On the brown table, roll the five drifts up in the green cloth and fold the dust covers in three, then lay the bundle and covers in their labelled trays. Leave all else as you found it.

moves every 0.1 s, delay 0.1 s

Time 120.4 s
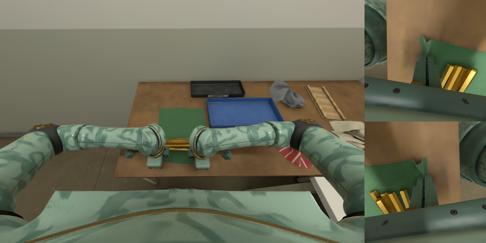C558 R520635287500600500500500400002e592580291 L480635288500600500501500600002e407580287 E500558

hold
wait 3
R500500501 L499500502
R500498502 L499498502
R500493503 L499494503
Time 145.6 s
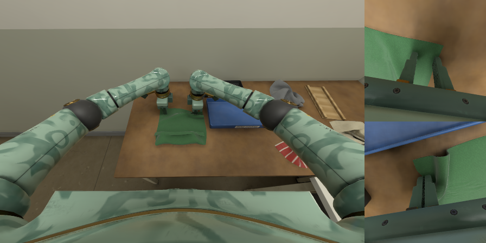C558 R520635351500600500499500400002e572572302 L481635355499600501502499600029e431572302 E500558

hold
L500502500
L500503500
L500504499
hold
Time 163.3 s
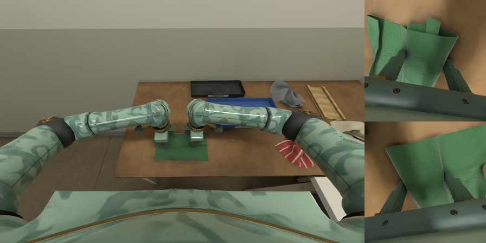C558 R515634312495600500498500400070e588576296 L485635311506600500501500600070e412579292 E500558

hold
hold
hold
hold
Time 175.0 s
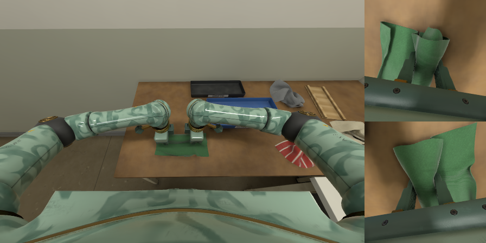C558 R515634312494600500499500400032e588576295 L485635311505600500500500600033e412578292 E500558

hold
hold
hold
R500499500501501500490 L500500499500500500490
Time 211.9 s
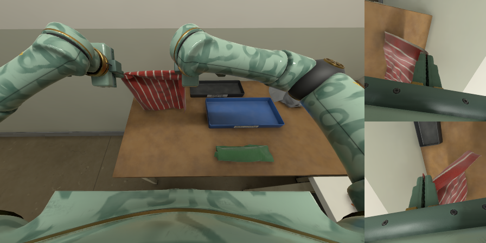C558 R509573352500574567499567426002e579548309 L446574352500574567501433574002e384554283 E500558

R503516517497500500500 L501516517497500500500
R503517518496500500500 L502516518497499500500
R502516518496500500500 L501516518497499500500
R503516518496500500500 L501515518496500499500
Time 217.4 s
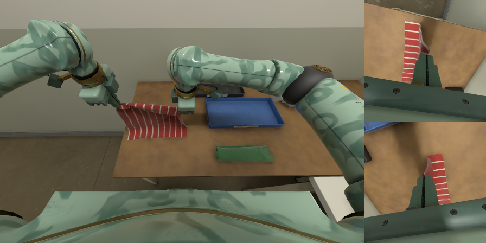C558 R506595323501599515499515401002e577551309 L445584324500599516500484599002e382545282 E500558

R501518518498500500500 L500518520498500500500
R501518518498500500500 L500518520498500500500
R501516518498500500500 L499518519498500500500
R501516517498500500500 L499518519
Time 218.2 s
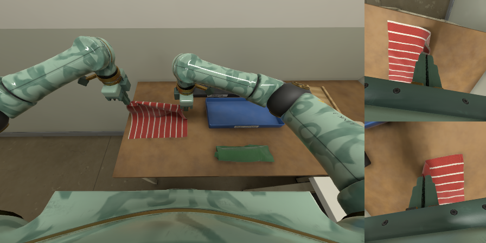C558 R507610339500600508499508400002e573562307 L445600340500600508500492600002e390555289 E500558

R500517518498500500500 L499518519498500500500
R500517518498500500500 L499517519
R501517518 L499517520499500501500
R502516518499500500500 L499518520498500501500
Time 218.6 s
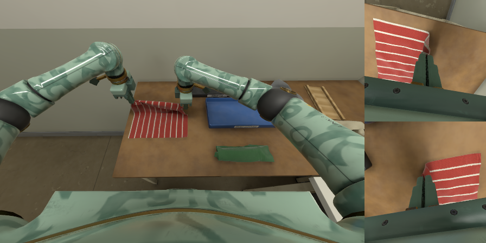C558 R507618347500600504499504400002e567565306 L445608349501600505500495600002e396559292 E500558

R501515517498500500500 L499518520498500500500
R501515516498500499500 L499517520499500500500
R501513514498500499500 L499517519499500501500
R501511511 L499516518499500501500
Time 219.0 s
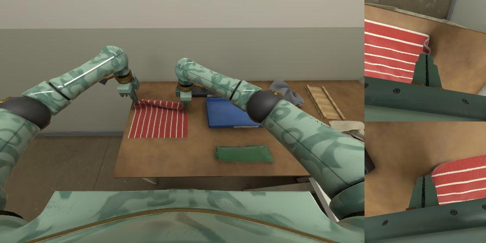C558 R507625355501600501499501400002e559566305 L445617358501600501501499600002e404563296 E500558

R501508509 L499515517
R501506507 L500514516
R501504505 L500514515
R500503504 L499514515
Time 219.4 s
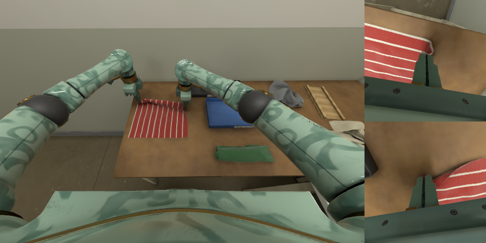C558 R507629359501600500499500400002e554566305 L445624365500600499501501600002e413565300 E500558

R500502503 L499513514
R501501502 L499510512
R501501501 L499506509
L499503506
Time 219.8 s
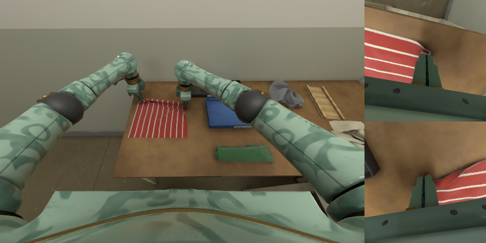C558 R507631361501600500499500400002e551565305 L445630371500600499501501600002e422565303 E500558

hold
hold
R501499500
hold
R501499500500500500510 L499500500500500500510
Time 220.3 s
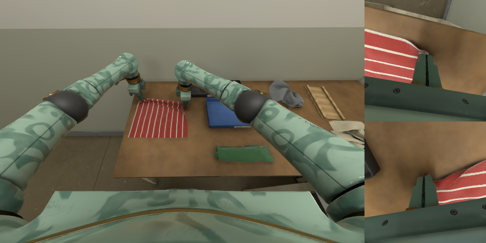C558 R507631361500600500499500400002e551565305 L446631373500600500501500600002e424565304 E500558

R501499500500500500504 L498500500500500500505
L500499500
L500498500
R499499499500500500511 L500498500500500500510
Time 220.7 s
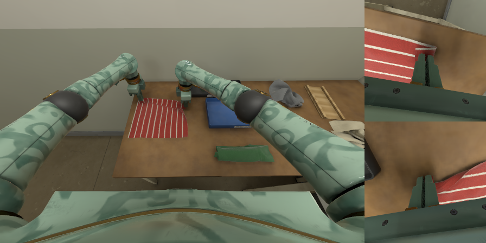C558 R507631361500600500499500400003e551565305 L445631373500600500501500600004e424565304 E500558

R499499500
R499498500500500500521 L500499500500500500524
R498496501 L499497500
R499494501500499500504 L498494499500500500504
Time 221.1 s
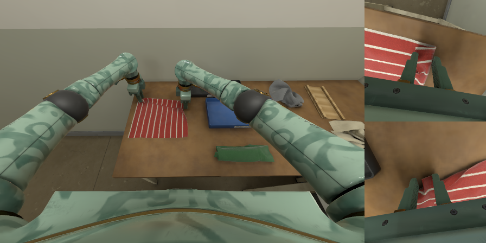C558 R507631361500600500499500400029e551565305 L445631373500600500501500600029e425565304 E500558

R500486500 L498486496
R500479499 L498479493
R500479494 L498478486
R499483488 L498482479
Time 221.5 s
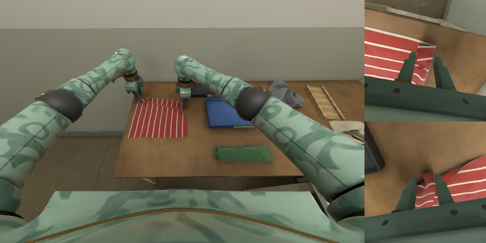C558 R506625361500600500500500400033e552563306 L444625372500600500501500600033e420564303 E500558

R499491483 L498491473
R498499480 L499500469
R497503478 L499504468
R497504477 L499504468
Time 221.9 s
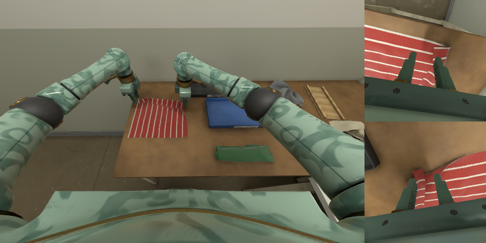C558 R506621355500600500500500400033e559565306 L443621361500600500501500600033e407565297 E500558

R498503478 L499504468
R498503478 L500503468
R498503481 L500503472
R498503484 L499503477
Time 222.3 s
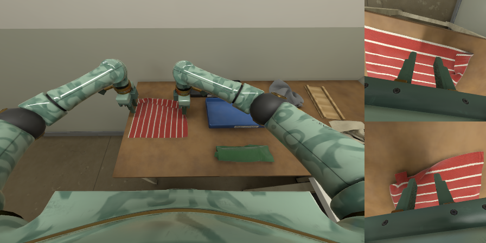C558 R505622345501600500500500400033e564568304 L443622347500600501501499600033e397567290 E500558

R499502489 L499502484
R499501493 L500501490
hold
hold
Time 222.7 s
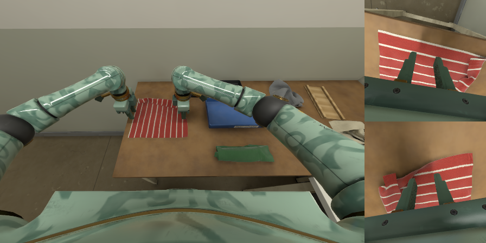C558 R504623340501600500500500400033e566570304 L443623340500600500501500600033e393567286 E500558

hold
R500499499
L500500499
R499502499 L501502499500500501500
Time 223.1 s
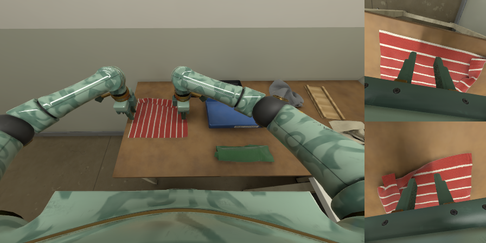C558 R504623339501600499500499400033e566570304 L443624340500600500501500600033e393567286 E500558

R498505499 L503506499
R495510497 L505511498
R494515496501500501500 L507515498
R494517497 L506517498
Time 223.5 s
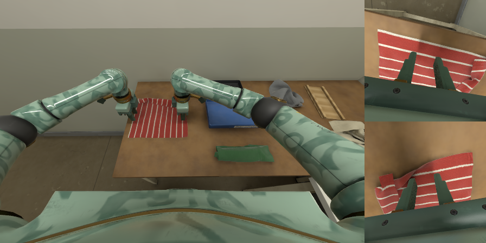C558 R503626339500600499500499400033e565571303 L444627339500600500501500600033e394569286 E500558

R496516498 L505517498
R498512498 L503512499
R499508498 L501507499
L499503500
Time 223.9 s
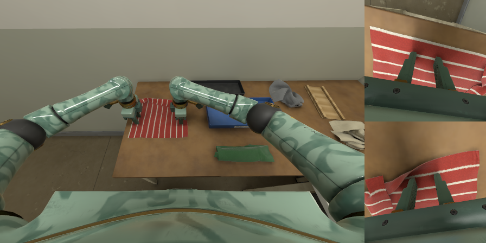C558 R501633338500600500500500400033e563575301 L446634339500600500501500600033e397572286 E500558

L500501500
L500500500500500500497
R500500500
L500499499
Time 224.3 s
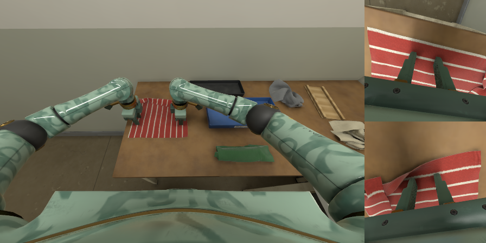C558 R501634338500600500500500400033e563575301 L446635339500600500501500600033e397573285 E500558

hold
hold
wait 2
L500499500501500500503
hold
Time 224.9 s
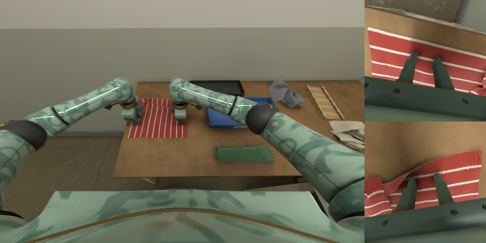C558 R501634338500600500500500400033e563575301 L446635339500600500501500600030e397573285 E500558

L499500500500500500497
hold
hold
L500499499
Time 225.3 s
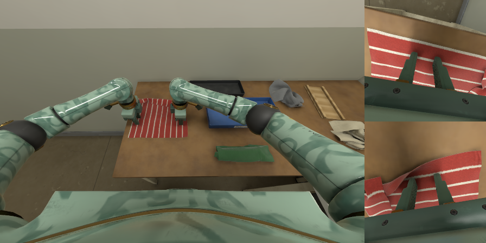C558 R501634338500600500500500400033e563575301 L446635339500600500501500600030e397573285 E500558

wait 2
L500500500500500500503
R500501500 L500501500
R500503500 L501502499
R500503499 L501504499500500500497
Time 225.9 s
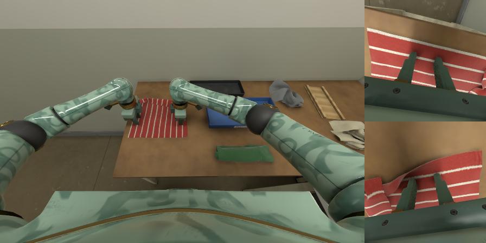C558 R501634338500600500500500400033e563575301 L446635339500600500501500600033e397573285 E500558

R500504499
L500504499
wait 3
R501504499499501500500 L500504499500500500503
R501504500498501500493 L500503499500500500495
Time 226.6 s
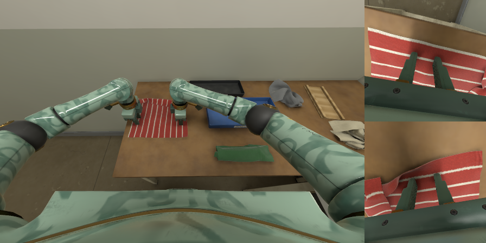C558 R501635338500600500500500400033e562575301 L446635339500600501501499600030e397573286 E500558

L500503499500500500500
R501503499 L500504499
hold
R500504499
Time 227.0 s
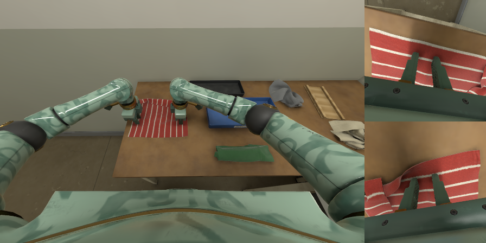C558 R501634339499600499499499400026e562575301 L446635339500600501501499600026e397573285 E500558

hold
R501504499499500499493 L500503499500500500494
L500504499
L500504500500500500497
hold
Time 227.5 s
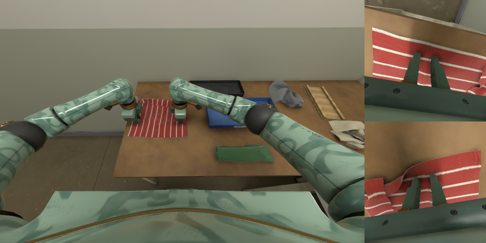C558 R501634339500600499499499400019e562575301 L446635339500600501500499600020e397573285 E500558

R500504499499500500494 L500504500500500500495
hold
R500504499499500500497
hold
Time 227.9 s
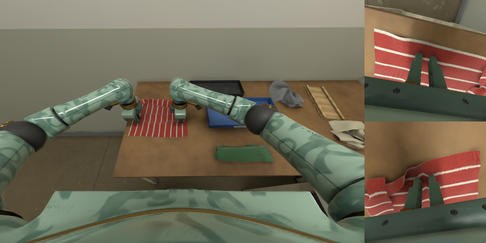C558 R501634339500600499499499400014e562575301 L446635339500600501500499600013e397573285 E500558

R501504499500500500497 L499503500500500500495
hold
L499504500500500500497
R501504499
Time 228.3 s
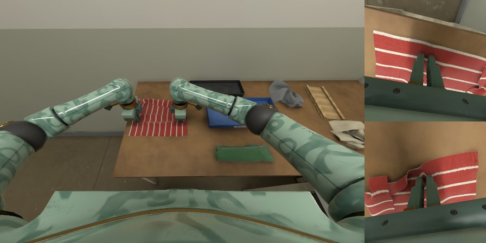C558 R501634339499600500499500400006e562575301 L446635339500600501501499600007e397573285 E500558

R501504499499500499495
hold
hold
hold
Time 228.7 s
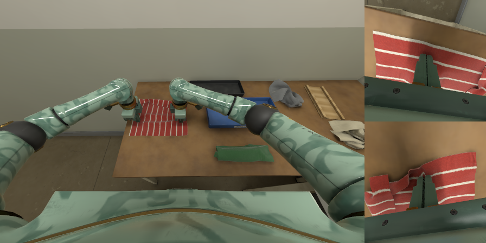C558 R501634339500600500499500400001e562575301 L446635339500600501501499600000e396573285 E500558

R501505499
hold
R501504499
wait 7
R501505499
hold
R501504499
hold
hold
hold
hold
hold
R501505499
hold
R501504499
hold
hold
hold
hold
hold
R501505499
hold
R501504499
hold
hold
hold
hold
R501505499
hold
R501504499
hold
hold
hold
hold
hold
R501505499
hold
R501504499
hold
hold
hold
hold
hold
R501505499
hold
hold
L500498501
L501495502500500500540
L501496502500500500540
L501499501500500500535
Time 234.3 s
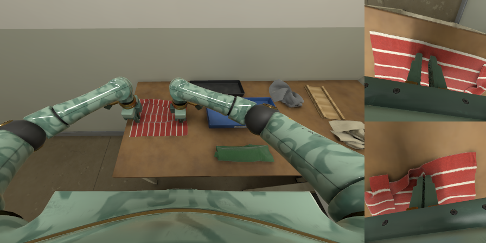C558 R501634338500600499499499400001e562575301 L446634340500600501500499600029e397572285 E500558

L500500500
hold
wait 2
L500503500
L500506500
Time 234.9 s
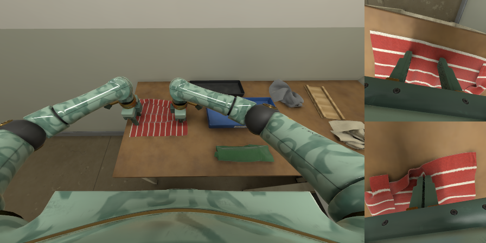C558 R501634338500600499499499400001e562575301 L446634340500600501500499600048e397572286 E500558

L500505500
hold
hold
L500502500
L500503500
hold
L500504500
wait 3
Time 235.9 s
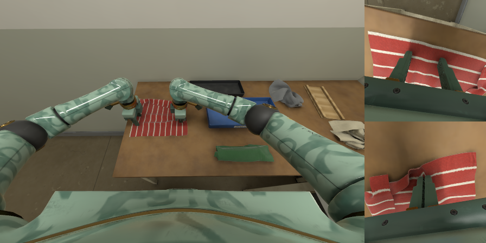C558 R501634339500600500499500400001e562575301 L446635340500600501501499600048e397573286 E500558

hold
L500503500500500500493
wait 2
L500504500
L500504500500500500493
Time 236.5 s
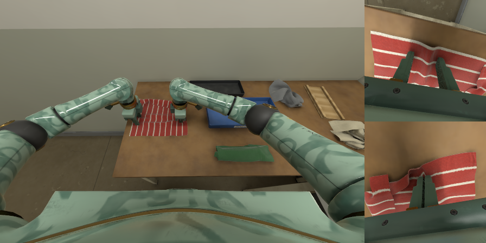C558 R501634339500600500499500400001e562575301 L446635340500600501501499600042e397573286 E500558

hold
hold
hold
L500503500500500500493
hold
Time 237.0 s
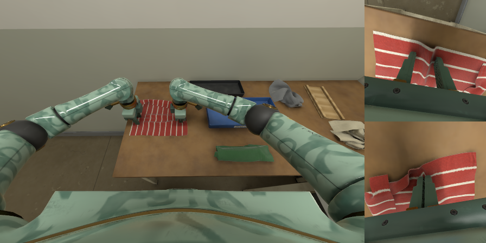C558 R501634339500600500499500400001e562575301 L446635340500600501500499600028e397573286 E500558

hold
L500504500
hold
hold
hold
hold
hold
L500503500
hold
L500504500
hold
hold
hold
L500503500
hold
L500504500
hold
hold
hold
hold
L500503500
hold
L500504500
hold
hold
hold
hold
L500503500
hold
hold
L500504500
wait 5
L500503500
hold
L500504500
hold
hold
hold
hold
L500503500
hold
L500504500
hold
hold
L500503500500500500493
hold
L500504500
hold
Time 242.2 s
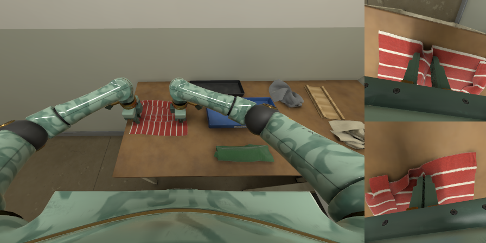C558 R501634339500600500499500400001e562575301 L446635340500600501500499600021e397573286 E500558

hold
hold
L500504499499500500493
hold
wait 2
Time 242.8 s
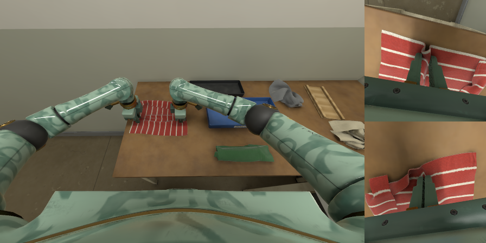C558 R501634338500600500499500400001e562575301 L446635340500600501500499600014e397573286 E500558

L500503499500500500494
hold
L500504499
hold
L500504499499500500495
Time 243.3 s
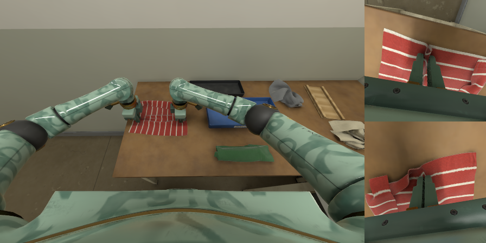C558 R501634338500600500499500400001e562575301 L446635340500600501500499600009e397573286 E500558

L500504499499500500495
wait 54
R501501500 L499500500
R501496500 L500496500
R500485501 L500487500
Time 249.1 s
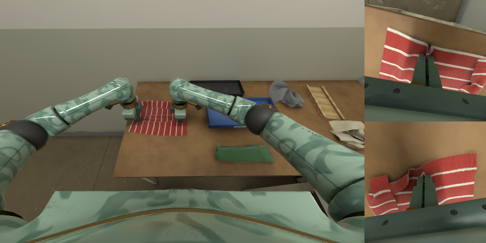C558 R501634338500600499499499400001e562575301 L446635340500600500500500600002e397573286 E500558

R500474501501500500500 L500478500
R501467501502500500500 L500472501501500500500
R501464503503500500500 L501467502503501500500
R500463503504500499500 L501465502504501500500
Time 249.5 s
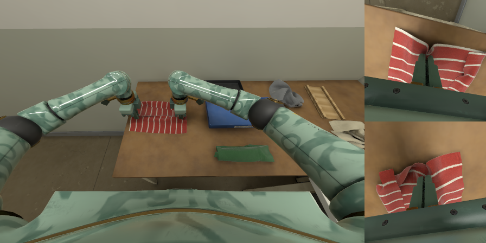C558 R501624339500600501499501400001e564570303 L446626340500600501500499600002e395569287 E500558

R500462503505500499500 L501464501505500500500
R501462503506500500500 L501463502506500500500
R501462503506500500500 L501462503506500500500
R501462503506500500500 L501463502506500500500
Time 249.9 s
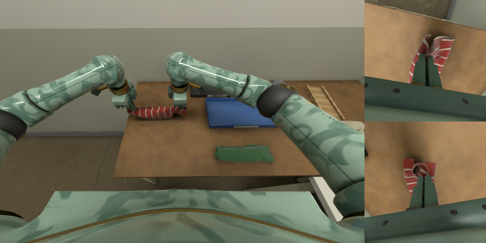C558 R501607340500600509499509400001e567561307 L446610341500600509501491600002e392561288 E500558

R501462503506500500500 L501463502506500500500
R500462503506500500500 L501463502505500500500
R500463503506500500500 L501463502505500500500
R501466503505500500500e500480503 L501467502505500500500
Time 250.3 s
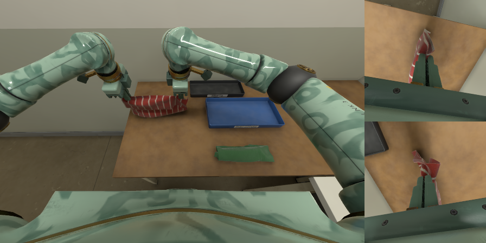C558 R501590342500598518499518402001e569550310 L447593342500598518501482598002e389553289 E500558

R501471502504500500500 L501473502505500500500
R500481501503500500500 L501481501
R500488501 L500488500502500500500
hold
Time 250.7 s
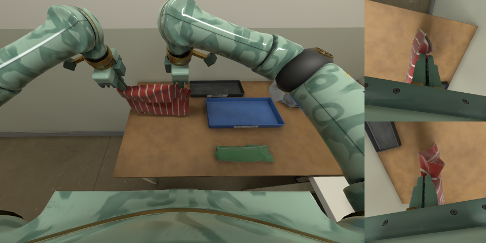C558 R502578343500597525499525403001e569542311 L447581343500597525501475597002e389546290 E500558

R500498500 L500499500
hold
R500500500501500500500
hold
